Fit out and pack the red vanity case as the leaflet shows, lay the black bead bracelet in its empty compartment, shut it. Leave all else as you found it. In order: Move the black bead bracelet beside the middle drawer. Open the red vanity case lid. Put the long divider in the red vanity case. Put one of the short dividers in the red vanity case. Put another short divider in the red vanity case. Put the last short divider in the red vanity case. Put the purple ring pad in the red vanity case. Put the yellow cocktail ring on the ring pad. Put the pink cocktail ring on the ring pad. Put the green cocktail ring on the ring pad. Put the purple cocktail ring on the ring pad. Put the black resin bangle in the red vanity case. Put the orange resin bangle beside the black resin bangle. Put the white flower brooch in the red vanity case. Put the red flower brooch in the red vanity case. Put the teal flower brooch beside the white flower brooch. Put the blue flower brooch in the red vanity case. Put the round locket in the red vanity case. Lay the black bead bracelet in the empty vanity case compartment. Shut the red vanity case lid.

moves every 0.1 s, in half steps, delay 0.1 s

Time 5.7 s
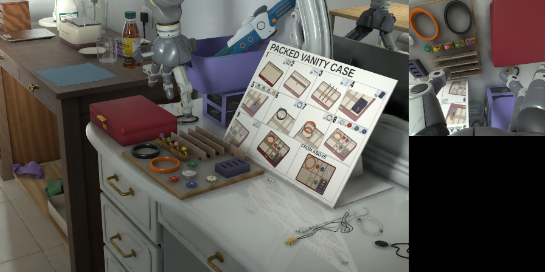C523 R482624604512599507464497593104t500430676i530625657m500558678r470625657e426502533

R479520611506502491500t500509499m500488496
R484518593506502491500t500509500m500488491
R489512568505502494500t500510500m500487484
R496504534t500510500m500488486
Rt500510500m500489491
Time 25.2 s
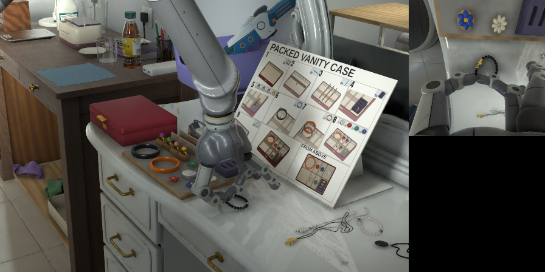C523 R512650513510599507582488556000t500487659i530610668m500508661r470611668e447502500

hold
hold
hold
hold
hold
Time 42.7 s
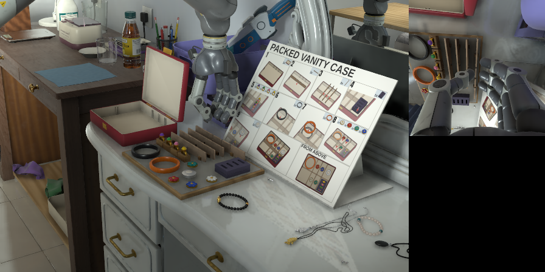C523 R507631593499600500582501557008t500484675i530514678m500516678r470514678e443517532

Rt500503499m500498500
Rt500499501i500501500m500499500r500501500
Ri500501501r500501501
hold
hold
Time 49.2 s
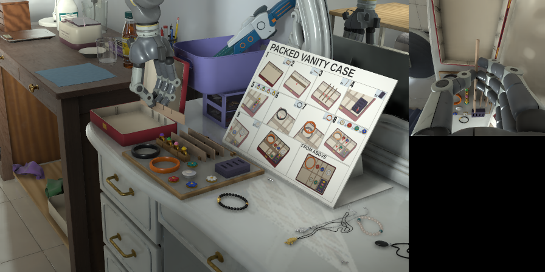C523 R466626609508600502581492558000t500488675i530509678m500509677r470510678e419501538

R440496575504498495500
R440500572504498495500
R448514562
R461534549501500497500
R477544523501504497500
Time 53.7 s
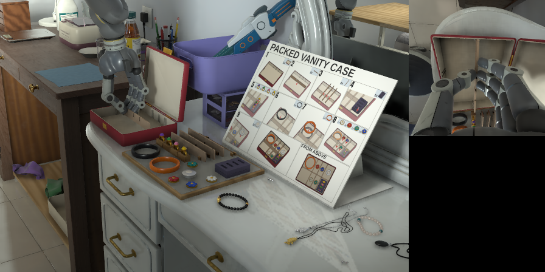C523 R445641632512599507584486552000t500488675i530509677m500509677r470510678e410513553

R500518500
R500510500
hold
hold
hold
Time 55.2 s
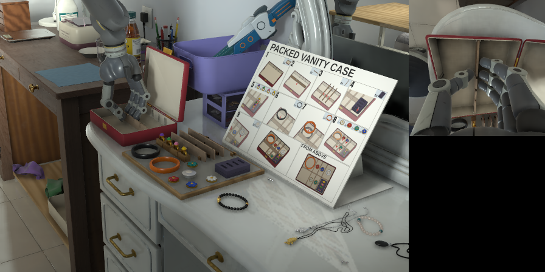C523 R445645632512599507584486552011t500481676i530516678m500516678r470516678e410515555

hold
hold
hold
hold
hold
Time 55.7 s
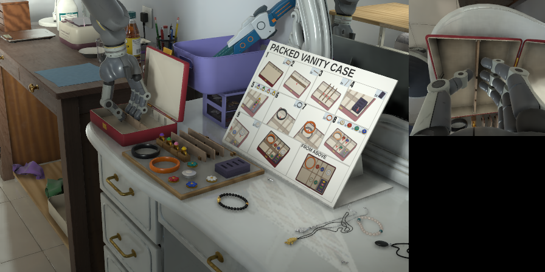C523 R445645632512599507584486552013t500480676i530517678m500517678r470517678e410515555

R500484500
R500462500
R501446497
R501440497
R500456500
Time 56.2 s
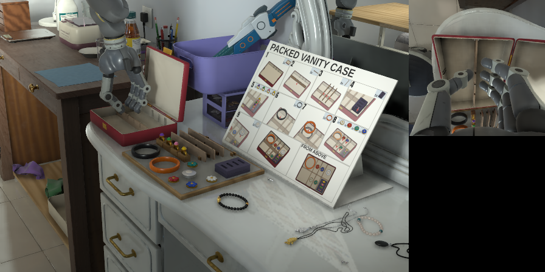C523 R445636631512599507584486552013t500480676i530517678m500517678r470517678e409509551

hold
hold
hold
hold
hold
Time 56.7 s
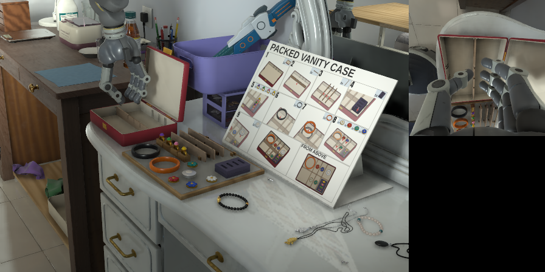C523 R445632632512599507584486552013t500480676i530517678m500517678r470517678e409508550

hold
hold
hold
hold
hold
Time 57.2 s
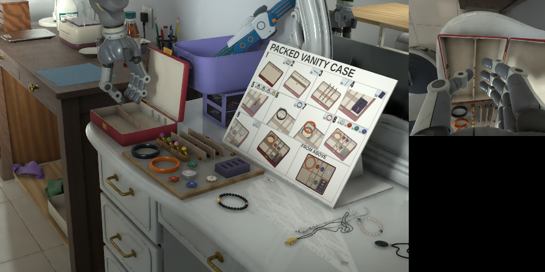C523 R445632632512599507584486552013t500480676i530517678m500517678r470517678e409508550

hold
hold
hold
hold
hold
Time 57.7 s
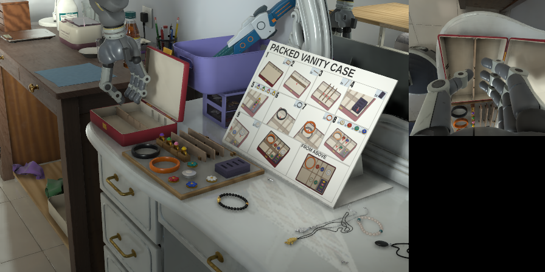C523 R445632632512599507584486552013t500480676i530517678m500517678r470517678e409508550

hold
hold
R513496469i500501500m500501500
R528494438499498503500t500505498i500498499m500499499r500498499
R540492412499498506500t500503500i500497500m500498500r500497500
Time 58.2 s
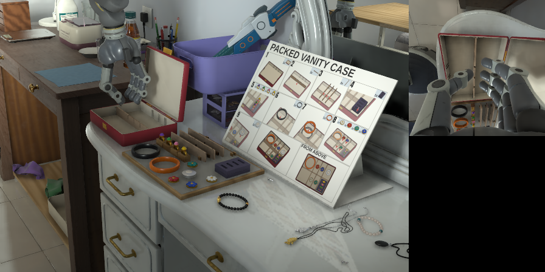C523 R446632629512599506584486552013t500480676i530517678m500517678r470517678e409507549

R547492402497498507500t500505499i500498500r500498500
R556492401496498505500t500510496i500495499m500495499r500495498
R568492408495498506500t500501500i500500501m500501500r500499500
R580492419495498506500t500506498i500497499m500498499r500496499
R590492434495498506500t500495502i500501501m500501501r500501501
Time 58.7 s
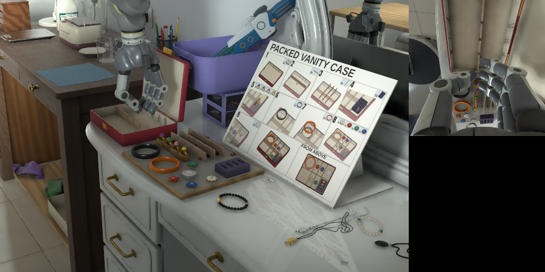C523 R461630604507600505583491555002t500488673i530514677m500514677r470513677e418498535

R602492454495498506500
R611494470497498507500t500495502m500500501r500502501
R612498479496500505500
R605502484498500504500
R572520492498498501500
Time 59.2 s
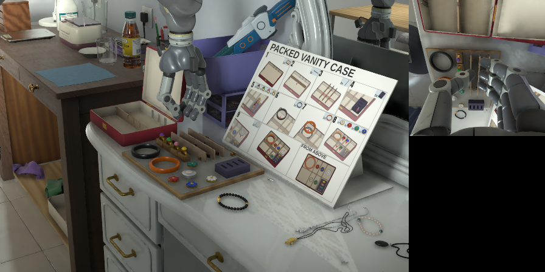C523 R492628591501600501583499556007t500484675i530514678m500515678r470514678e437508529

R538538496498498501500
R512528499
R503508501
hold
hold
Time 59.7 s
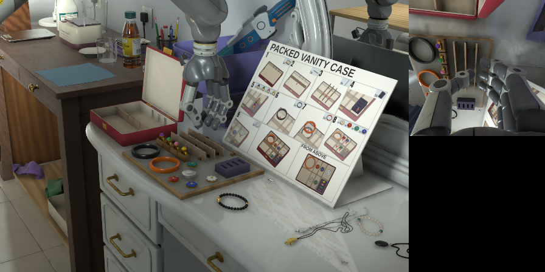C523 R500634590499600500582501557007t500484676i530515678m500515678r470514678e441513531

hold
hold
hold
hold
hold
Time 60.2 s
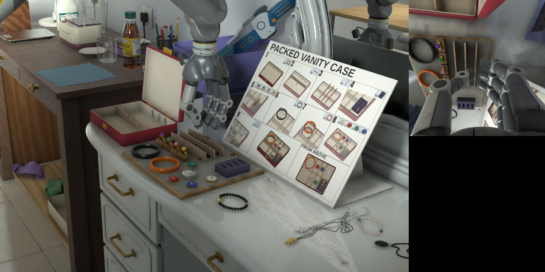C523 R500634590500600500582500557007t500484676i530515678m500514678r470514678e441513531

hold
hold
hold
hold
hold
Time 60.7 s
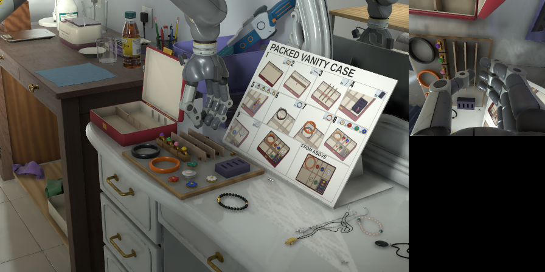C523 R500634590500600500582500557007t500484676i530515678m500514678r470514678e441513531

hold
R499524498
R499546498
R500548500500502500500
R500534500
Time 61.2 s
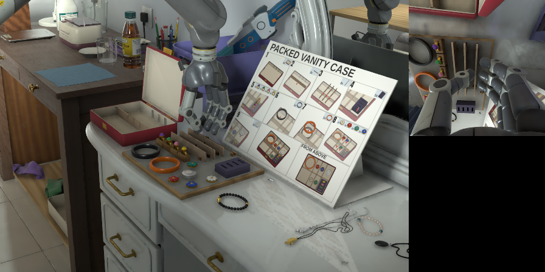C523 R500639590500600500582500557007t500484676i530515678m500514678r470514678e442515532

R499516498
hold
hold
hold
hold
Rt500504500i500495500m500495500r500496500
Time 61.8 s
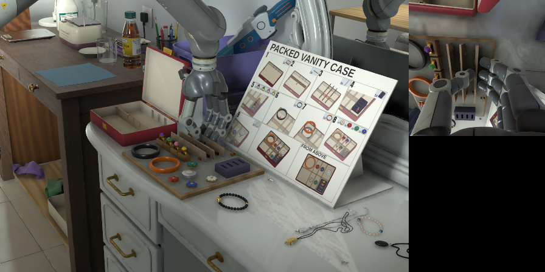C523 R500643590500600500583500556007t500484676i530515678m500514678r470514678e443518533

hold
Rt500504500i500495500m500495500r500495500
Rt500499500i500495500m500495500r500495500
Rt500504498i500498499m500498499r500498499
Rt500512494i500495497m500495497r500496497
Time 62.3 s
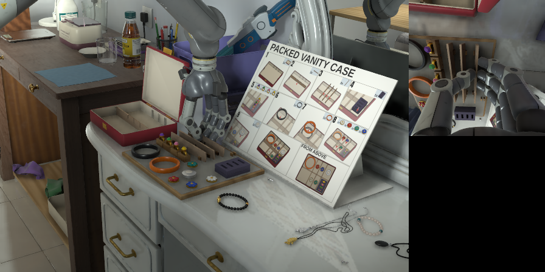C523 R500643590500600500583500556001t500485676i530509679m500509679r470510678e443518533

Rt500520491i500493496m500493496r500493496
Rt500519491i500492496m500492496
Rr500492497
Rt500517492i500491496
R500496500
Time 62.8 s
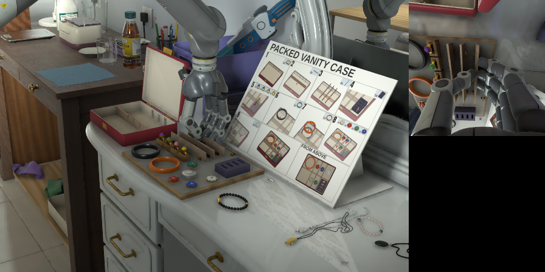C523 R500643590500600500583500556000t500488675i530509678m500510677r470510677e443518533

R500484500
R500470500
R500458500
R500450500
R500446500
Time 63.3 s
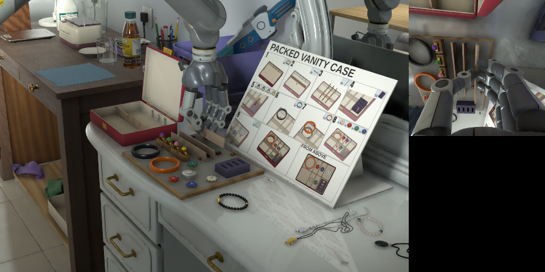C523 R500636590500600500583500556000t500488675i530509677m500510677r470510677e441514531

R500450500
R500472500
hold
hold
hold
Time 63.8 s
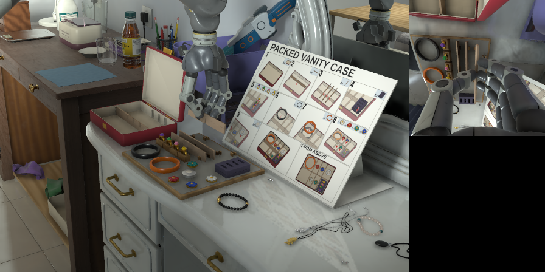C523 R500628590500600500583500556000t500488675i530509677m500510677r470510677e439510530

hold
hold
hold
hold
hold
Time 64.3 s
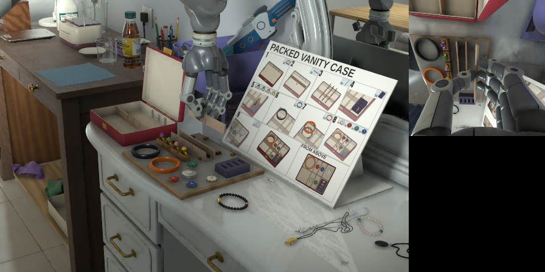C523 R500628590500600500583500556000t500488675i530509677m500510677r470510677e439510530

hold
hold
hold
hold
hold
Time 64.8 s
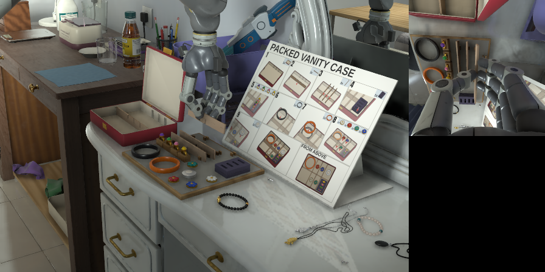C523 R500628590500600500583500556000t500488675i530509677m500510677r470510677e439510530

hold
hold
hold
hold
hold
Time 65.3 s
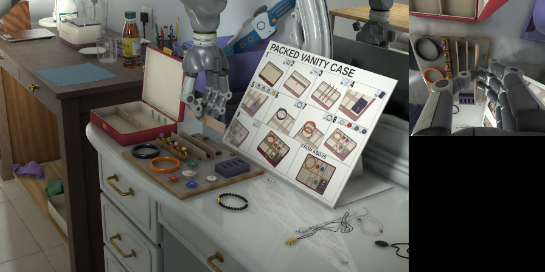C523 R500628590500600500583500556000t500488675i530509677m500510677r470510677e439510530

hold
R473490504502484499500
R447480507502468496500
R432470510501460494500
R427470514502458496500
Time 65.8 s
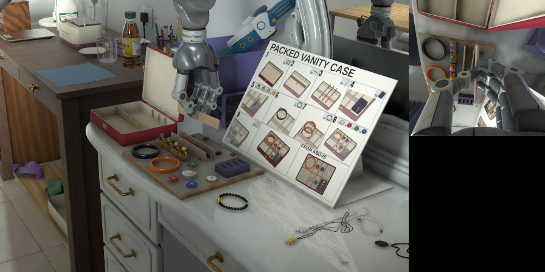C523 R490624592502600501569498572000t500488675i530509677m500510677r470510677e434503527

R426474516502456496500
R428476518501456497500
R431480523502456499500
R436486527503456498500
R438490530503456498500
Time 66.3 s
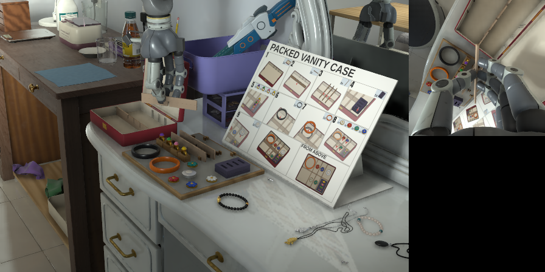C523 R472618597504600505537494593000t500488675i530509677m500510677r470510677e426495524

R440494536503456498500
R443502541502456499500
R448506548503456498500t500516492m500491496r500491496
R454512553504456499500
R457518558504458499500
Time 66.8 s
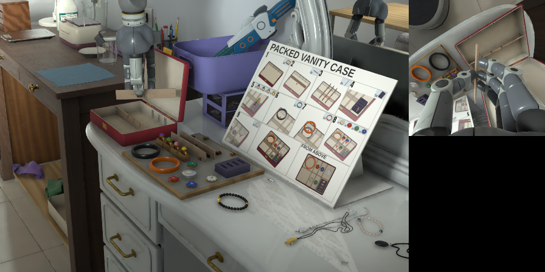C523 R456618608504599510494491599000t500488675i530509677m500510677r470510677e423494525

R460522561504458499500
R460526561506456498500
R465536555506462498500
R473548545504468499500
R483554528503478501500e521540527
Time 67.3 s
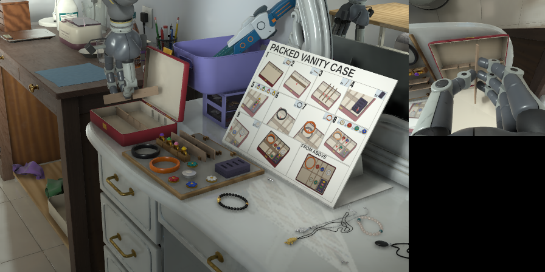C523 R445628626499599514454487588000t500488675i530509677m500510677r470510677e427505536

R490548514502490499500e517530518
R498526504502496499500e508516509
hold
R499500498
hold
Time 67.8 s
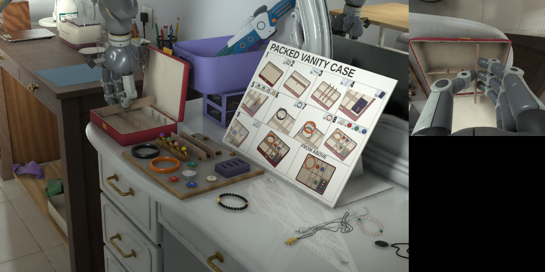C523 R444635628499599515449487585000t500488675i530509677m500510677r470510677e430509538

hold
hold
hold
hold
hold
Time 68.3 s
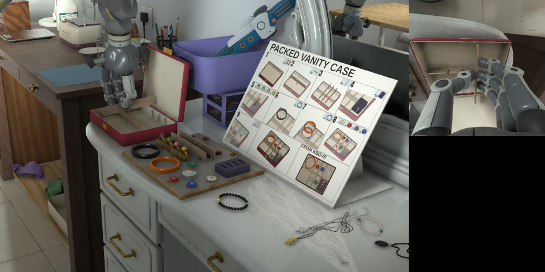C523 R443635628499599515449487585000t500488675i530509677m500510677r470510677e429509538

hold
hold
hold
hold
hold
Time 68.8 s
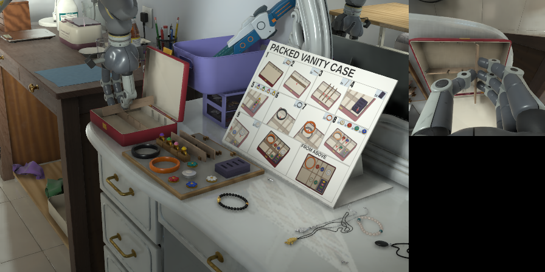C523 R443635628499599515449487585000t500488675i530509677m500510677r470510677e429509538

R499506503500498500500
R498512504500496500500
R498516501500496500500
R500514500
R499508498
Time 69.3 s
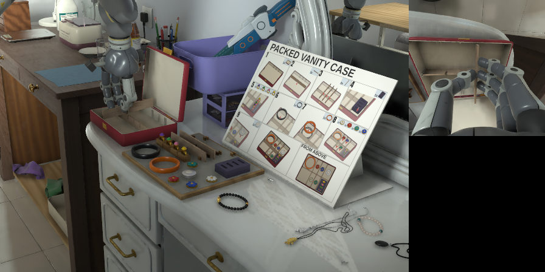C523 R443638628498599515447487584000t500488675i530509677m500510677r470510677e430511539

R496504498
R498506497
R502508499499500503500
R501508502498500504500
R501506502498500504500
